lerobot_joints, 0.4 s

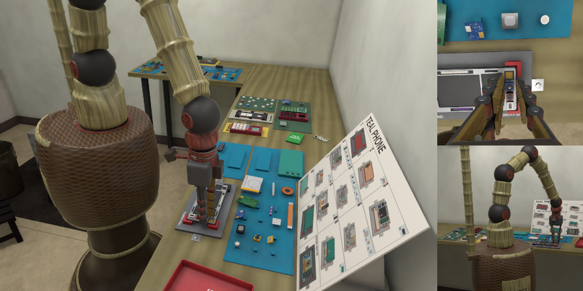R joints 73 12 39 98 1 31 -32, 180 -483 38, 1 -1 -100, -66 -75 0, 19. Torso joints 209. Camera -65 -991 577, 42 75 -51, 88 -48 2
{"j1.pos": 73.1, "j2.pos": 11.6, "j3.pos": 38.9, "j4.pos": 97.7, "j5.pos": 1.0, "j6.pos": 30.6, "j7.pos": -32.4, "grip.pos": 14, "t1.pos": 209.4}

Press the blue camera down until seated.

{"j1.pos": 73.2, "j2.pos": 11.0, "j3.pos": 38.7, "j4.pos": 98.1, "j5.pos": 1.0, "j6.pos": 31.0, "j7.pos": -32.4, "grip.pos": 15, "t1.pos": 209.4}
